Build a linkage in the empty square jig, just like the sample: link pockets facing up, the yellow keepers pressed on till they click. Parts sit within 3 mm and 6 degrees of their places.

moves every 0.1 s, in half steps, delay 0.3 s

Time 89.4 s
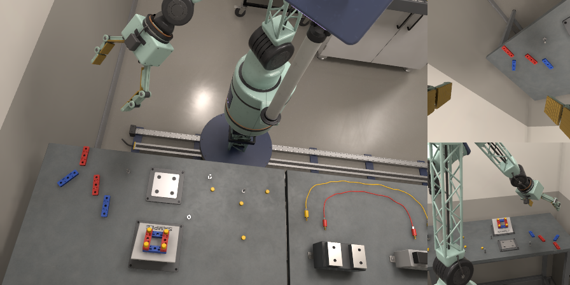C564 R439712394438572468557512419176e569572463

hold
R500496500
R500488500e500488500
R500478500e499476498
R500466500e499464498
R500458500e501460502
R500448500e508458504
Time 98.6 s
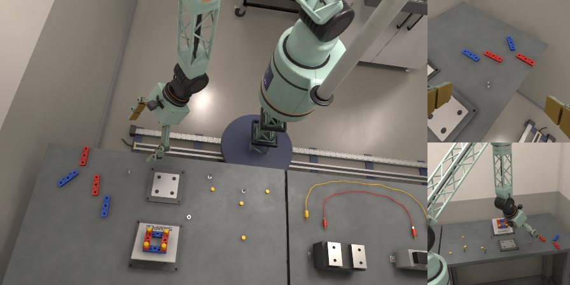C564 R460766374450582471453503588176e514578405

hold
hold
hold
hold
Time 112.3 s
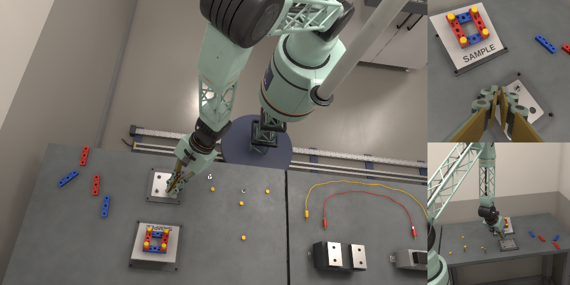C564 R491789336462583460428501569006e522600368

R499500498
hold
hold
hold
R500508500
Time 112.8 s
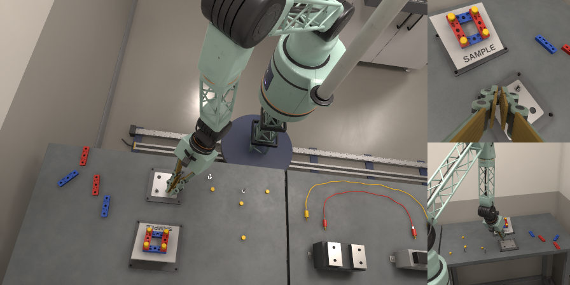C564 R491789335462584460428500569006e522600368

R501516502
R498518501
R500514500
R501512502
R501510502
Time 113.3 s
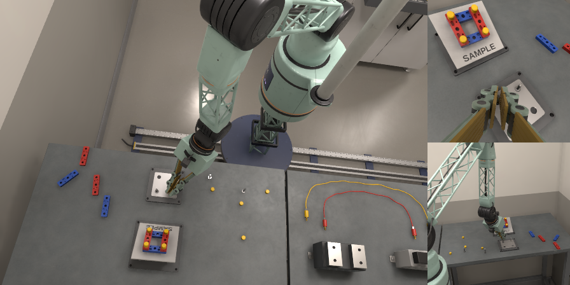C564 R491790335462584460428500569006e521602367

R500508500
hold
hold
hold
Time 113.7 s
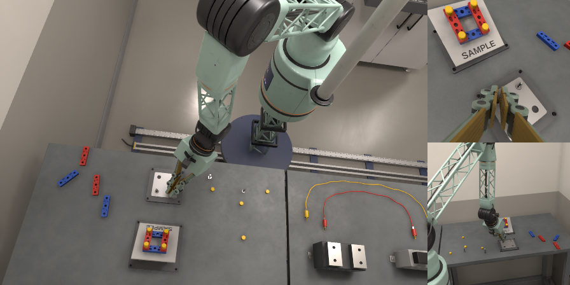C564 R491793336462584460428500569006e520604366

R499500498500500500515
hold
hold
hold
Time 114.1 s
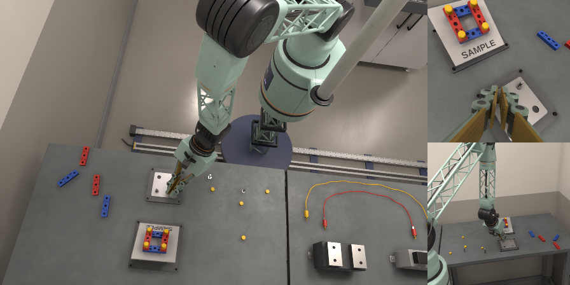C564 R491793336462584460428500569006e520605366

hold
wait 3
R501480502
R504460502500502500505
R523460510502510499500
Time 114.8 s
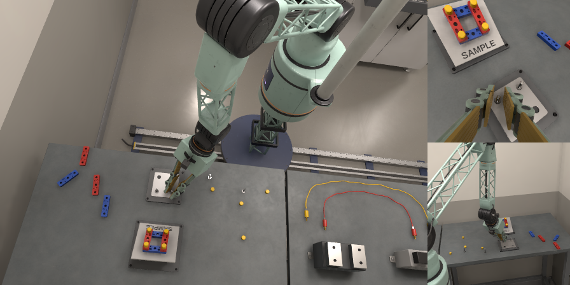C564 R491793335462584460428500569021e520605366

R544474519503518498500
R570486530503528498500
R586492538503534498500
R595498539504538499500
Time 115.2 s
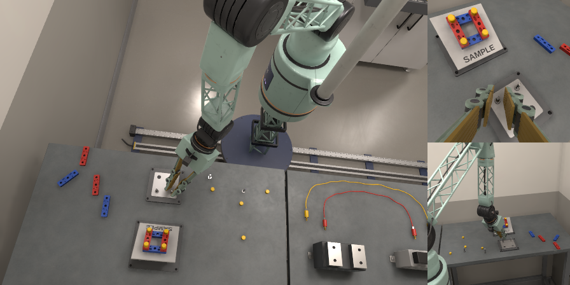C564 R493787337461584461430501571026e524598368

R593502540506540498500
R591502541506538498500
R585506539505534496500
R562514529505526496500
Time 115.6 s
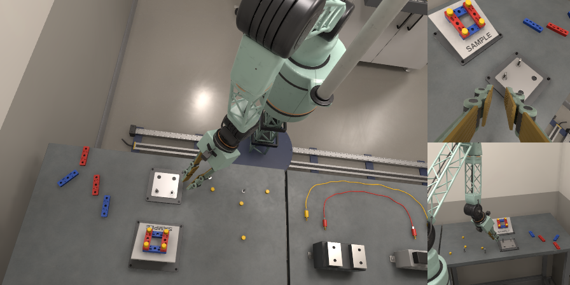C564 R510785344456585471448502585026e540595358

R539518518506518498500
R517514510
R507506502
hold
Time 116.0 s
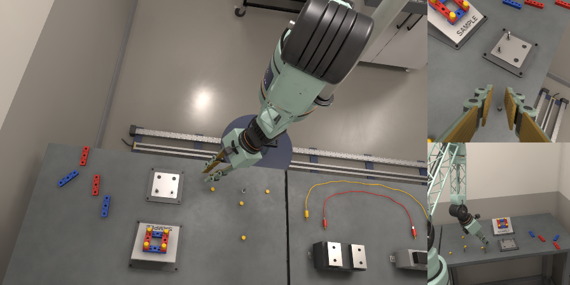C564 R527786351452586483469501595026e557597346

hold
R497504502
R495508506
R496514505
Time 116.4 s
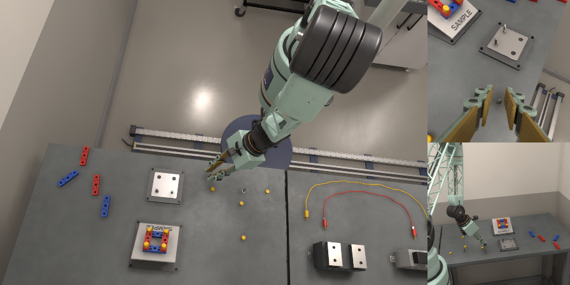C564 R529787353452587487473500596026e560598344

R498518504
R498524501
R498528501
R501524502
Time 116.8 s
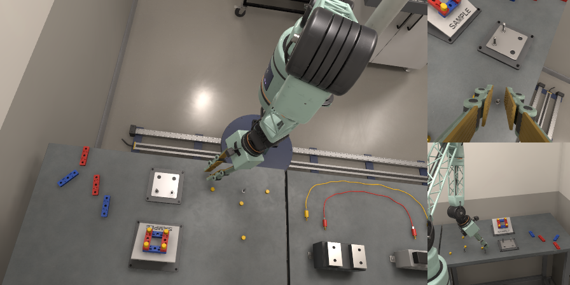C564 R528789353452587487473499596026e558600343

R501514502
R500506500
hold
hold
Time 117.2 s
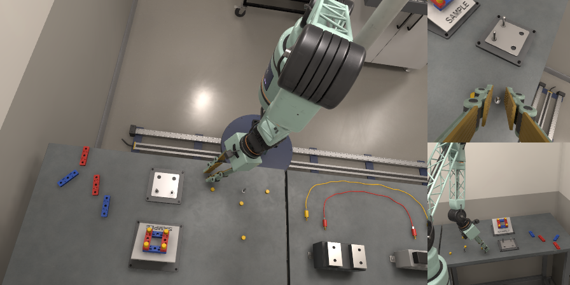C564 R528794354452587487473499596026e557606340

R501500502499500498474
hold
hold
hold
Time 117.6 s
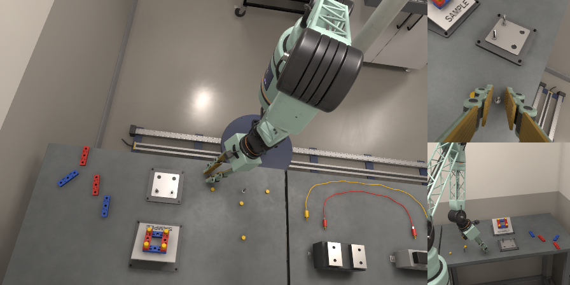C564 R528795354452587487473499596026e556607339

hold
hold
hold
hold
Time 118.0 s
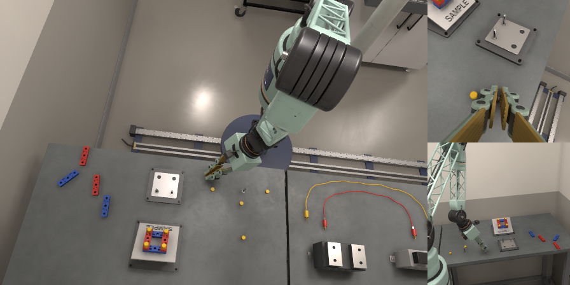C564 R528795354453587487473500596007e556607340

R492480499500498500500
R476460498500496500500
R446458498500488500500
R415468497500480500500
R394482495499476498500
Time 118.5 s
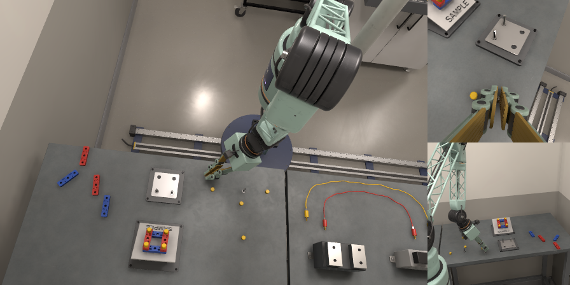C564 R528794354452587486472500596006e556605341

R389490496497474500500
R388494494496474501500
R388498494496474501500
R393500498497474500500
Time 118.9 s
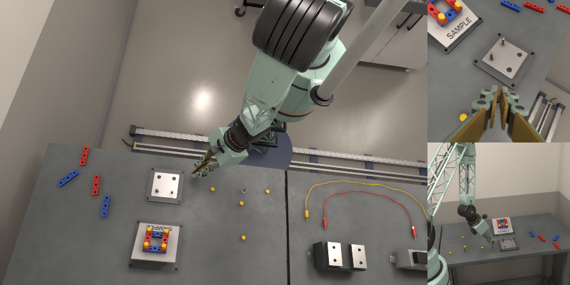C564 R512787353455587482461499592006e541596356

R402504496497476500500
R428510497498482501500
R456514498497490502500
R480512500497496502500
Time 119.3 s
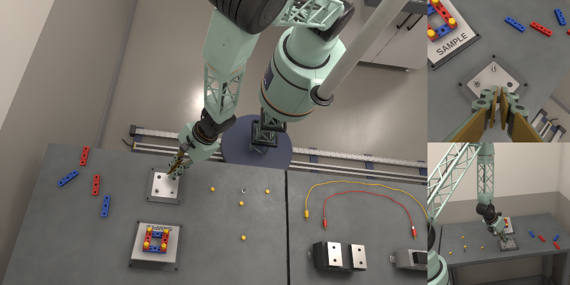C564 R488786352459587473444499583006e522594374

hold
hold
R502500499
hold
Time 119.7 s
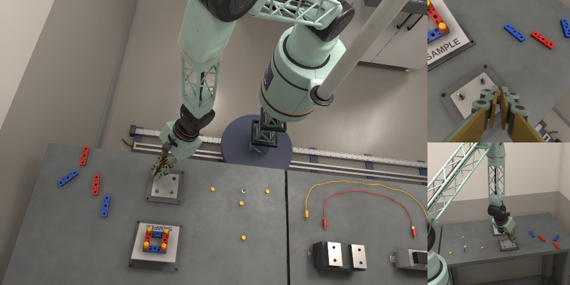C564 R477789351462587469437500577006e513597381

hold
R500508500
R500516500
R500518500
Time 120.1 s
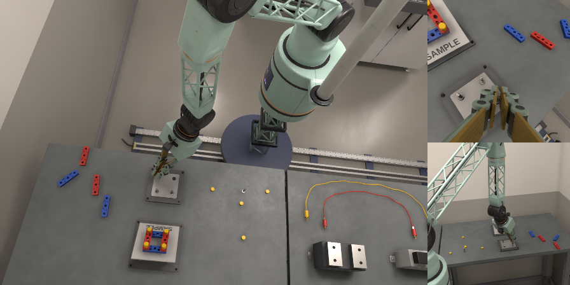C564 R477789351462587468437500577006e513597381

R500514500
R500512500
R500510500
R500506500
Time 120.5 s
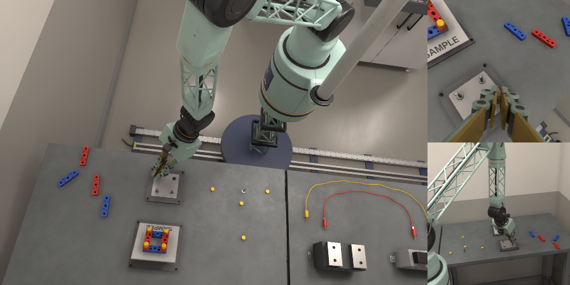C564 R477791351462587468437500577006e511600380

R500502500
hold
hold
R500502500500500500515
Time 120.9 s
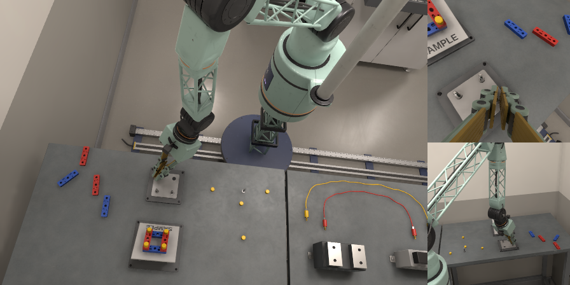C564 R477793351462587468437500577006e510602379

hold
hold
hold
hold
hold
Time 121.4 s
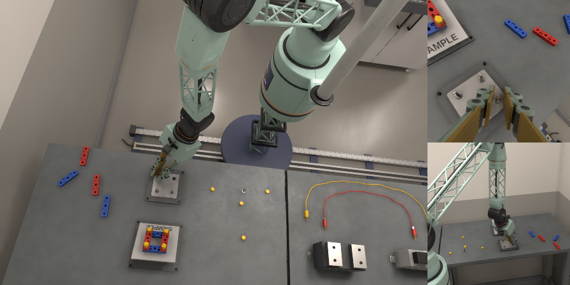C564 R477794351462587468437500577021e510602379

R500478500
R503458500500500500505
R516452498500502500500
R531466494500504500500
R560480490500508500500
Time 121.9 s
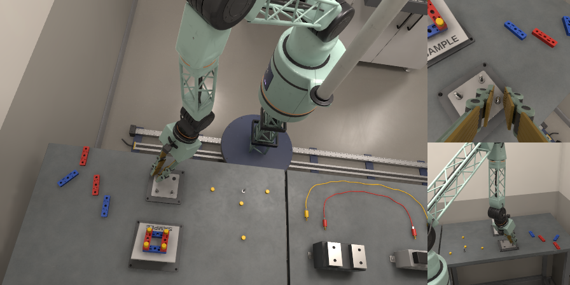C564 R477791351462587468437500577021e511601380

R587490489502512499500
R601496484503514500500
R605500483501516502500
R609502485500516500500
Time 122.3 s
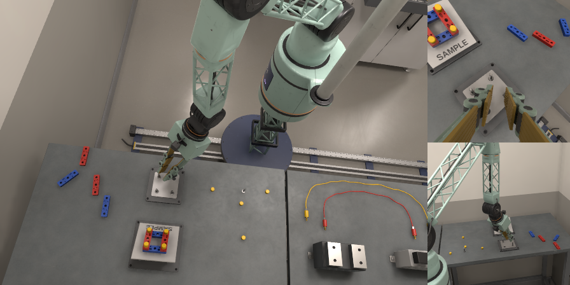C564 R486784350461587470440501580026e519593378

R609502485502514499500
R608504486502514499500
R609504485503516500500
R608502484503516500500
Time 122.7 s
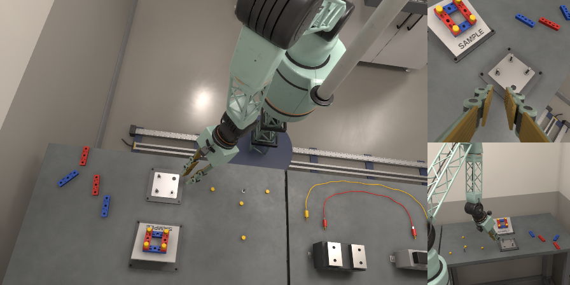C564 R509784347457587474449501586026e536593362

R609502485503514498500
R608504486503514498500
R606504485502514499500
R599506485502514499500
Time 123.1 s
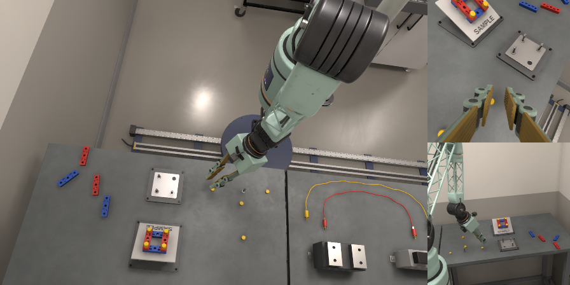C564 R533784344454587480460500592026e561594346

R564504492
R522504496
R499502498500500497500
hold
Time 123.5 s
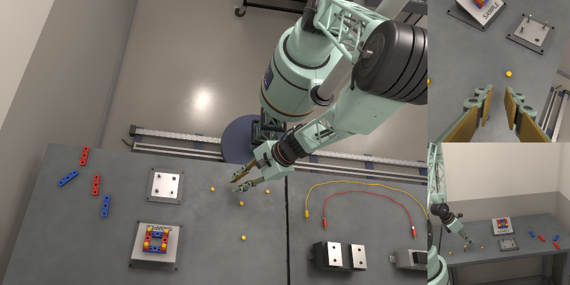C564 R555785341453587485469500595026e588595336

hold
R507504500502492496500
R516508498502484493500
R525510496501478492500
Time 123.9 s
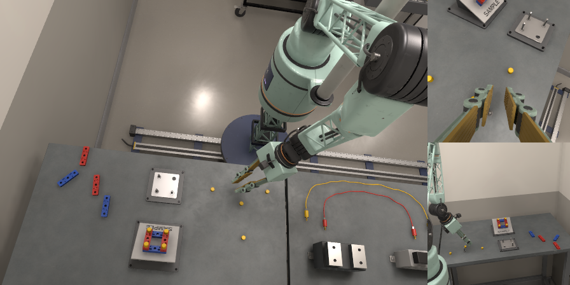C564 R556785341453587485470500595026e592595336

R529510496503476490500
R525508496503478490500
R518506497502482493500
R509504498
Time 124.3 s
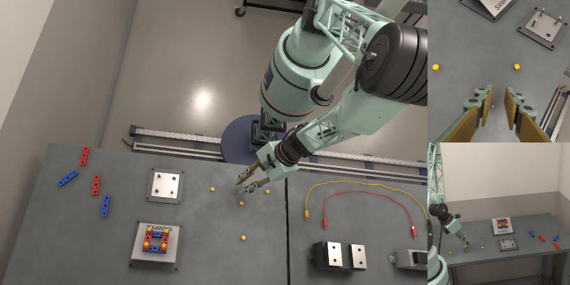C564 R559786341459589481458500591026e590595336

R504502499
hold
hold
R500512500
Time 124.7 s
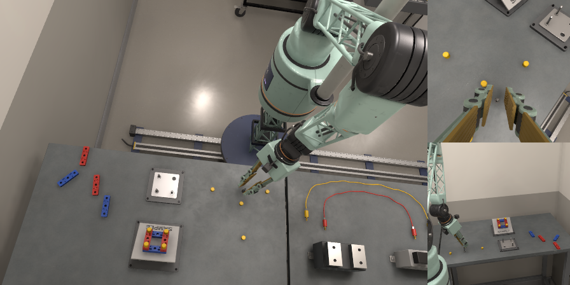C564 R563788340463591479449500586026e589595336

R498524501499500498500
R499530498
R499530498
R500522500
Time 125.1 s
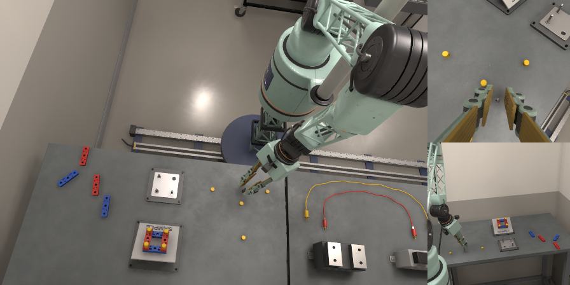C564 R563789340464591479449500586026e588596335

R500514500
hold
hold
hold
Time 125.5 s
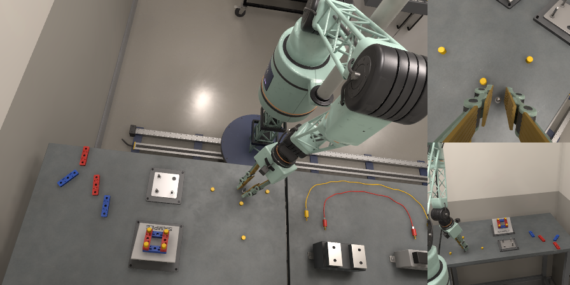C564 R562795340464591478449501586026e587603331

R498500501500500500474
hold
hold
hold
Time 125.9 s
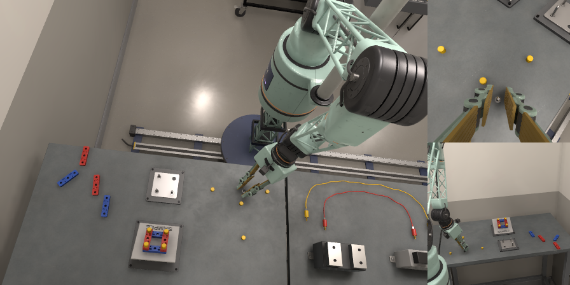C564 R563795340464591478449501586026e586604331

hold
hold
hold
hold
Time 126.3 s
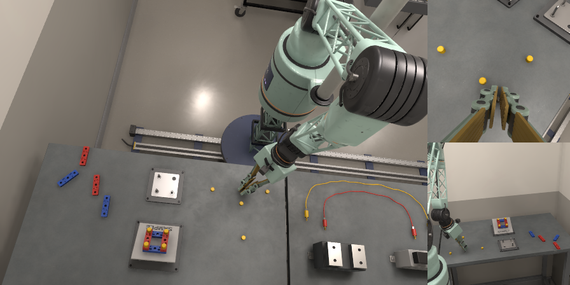C564 R562795340464591478449501586007e586604331

R493480500
R481462502500498500500
R452458509502494499500
R420466510500492500500
R400480513499492498500
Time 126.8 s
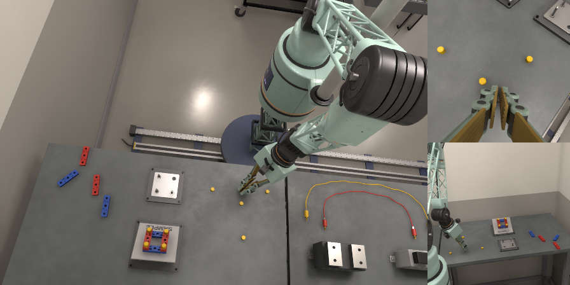C564 R562794340464591478449501586006e586602332

R396490515499492498500
R394498515498492501500
R392500514500492503500
R394498515500492503500
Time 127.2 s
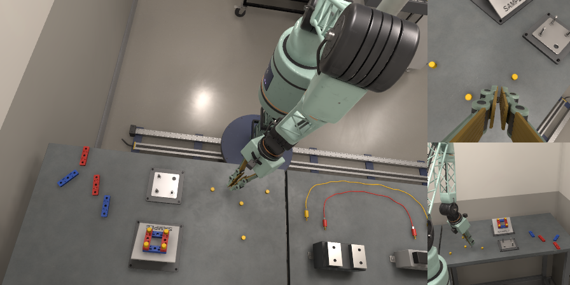C564 R547787342466591477445500583006e569593344

R395498514498490501500
R395500514498490501500
R394500512498492501500
R398502514498492501500
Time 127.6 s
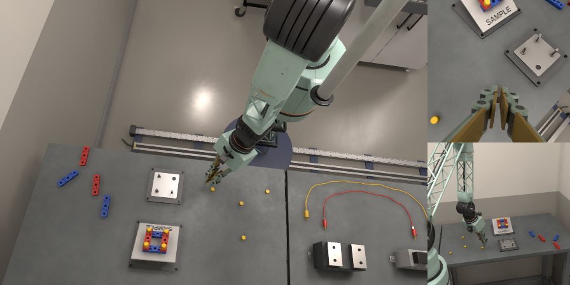C564 R524786345468591475439500579006e545592357

R410506513498494501500
R434512509498496501500
R461516505500498503500
R484510502
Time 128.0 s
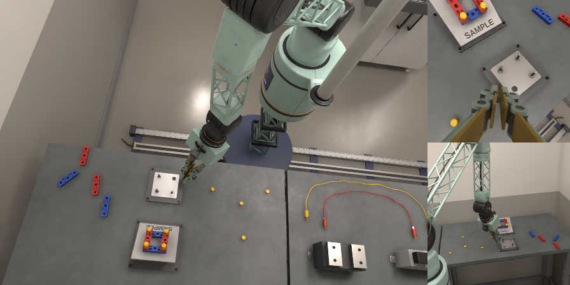C564 R501787348470591472434501575006e527591372

R496504501500500503500
hold
hold
R501506502
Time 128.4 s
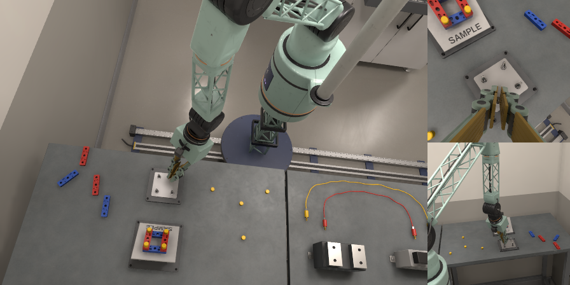C564 R491789349471591471432501573006e519594377

R501512502501500502500
R500516500
R500514500
R500510500
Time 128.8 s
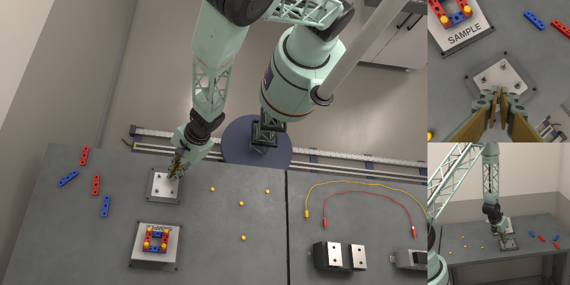C564 R491790350470591471432501573006e519595376

R500510500
hold
hold
hold
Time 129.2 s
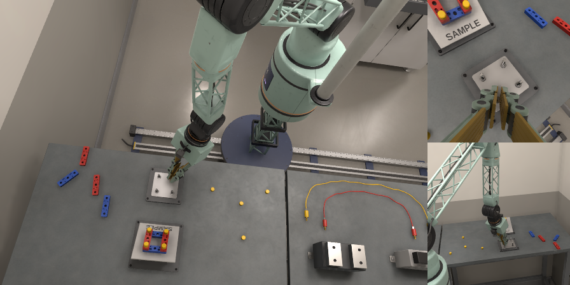C564 R491793350469591471432500573006e518598374

hold
R500502500500500500515
hold
hold
hold
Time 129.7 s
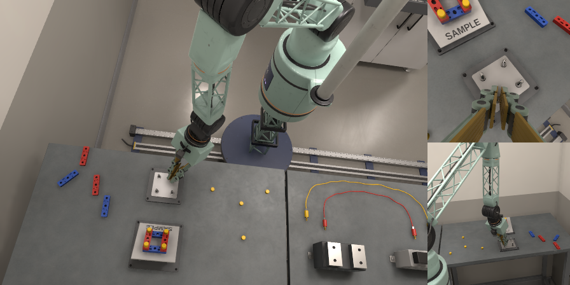C564 R491793350469591472432500573006e518598374

hold
hold
R500478500
R500456500
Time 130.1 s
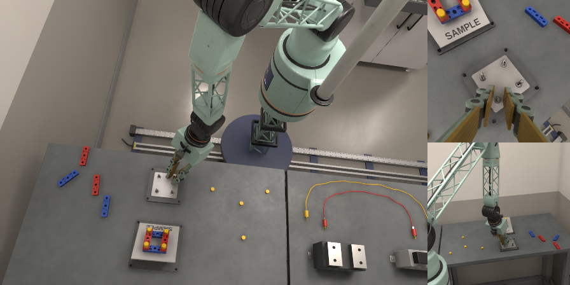C564 R491794350469591471432500573021e517599374

R493448498498502501500
R481456492498506501540
R457474480497516502540
R436486471495524506540
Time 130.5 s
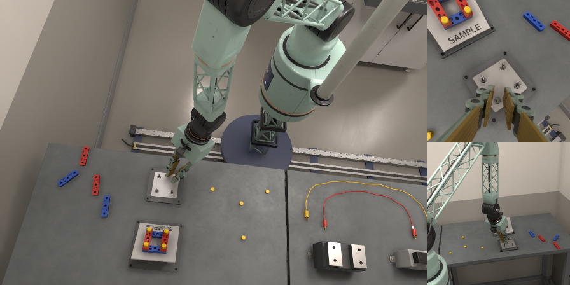C564 R491787350469590471432500573021e520594376

R417500463494530509540
R409504459494532512540
R407506457495534514535
R406508455495536514500
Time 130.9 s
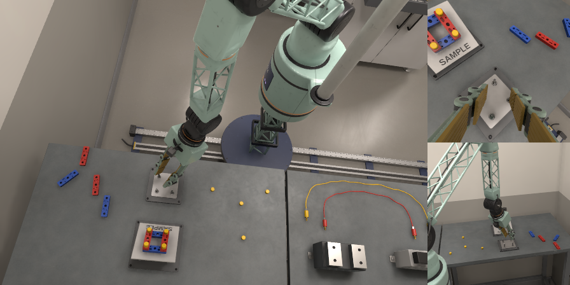C564 R481782345463589473442501582056e522590378

R406508455495536516500
R406508455496536518500
R409510456498534517500
R408512454499534518500
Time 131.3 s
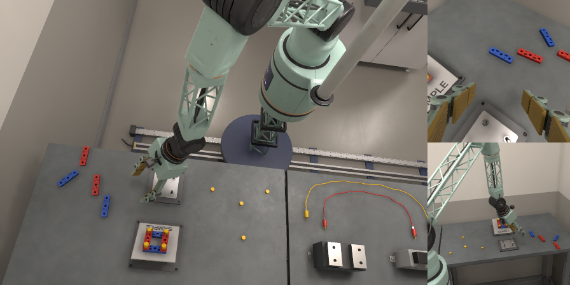C564 R460784336451585480465501593098e521596373

R413518458500532517500
R424524462501530514500
R448528474500520513500
R472530486500510510500
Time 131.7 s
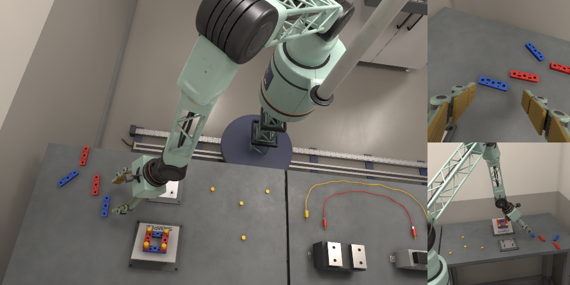C564 R440786326440580493489501599098e520607364

R491520494
hold
hold
hold
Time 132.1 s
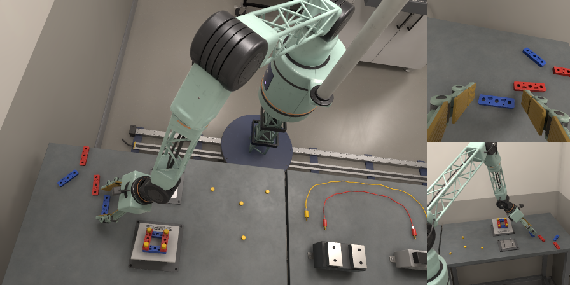C564 R430792321436576502502500600098e518620357

hold
hold
hold
R498500501
